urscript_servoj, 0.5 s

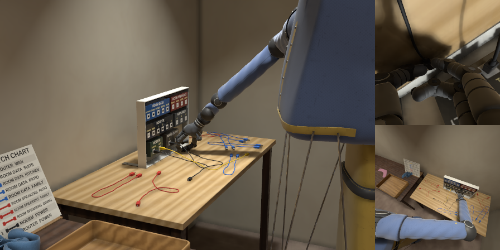R joints 17 82 -60 80 -8 -5 47, 651 -884 844, 62 -12 -78, 66 61 44, 0, tips 0 -32 164, 15 -4 168, -15 -25 119. Torso joints 915. Base. Camera 290 1586 1573, 12 -96 -23, -99 -13 0
servoj([0.2927, 1.4225, -1.0403, 1.3936, -0.1320, -0.0877, 0.8278])
rq_move(255)
set_thumb([0.000, -0.032, 0.164])
set_index([0.015, -0.004, 0.168])
set_middle([-0.015, -0.025, 0.119])
set_torso([0.915])
set_base([0.000, 0.000, 0.0000])

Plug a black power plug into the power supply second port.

servoj([0.2757, 1.4440, -1.0444, 1.4226, -0.1127, -0.0936, 0.8420])
set_thumb([0.000, -0.016, 0.159])
set_index([0.015, -0.025, 0.152])
set_base([0.000, 0.000, -0.0003])
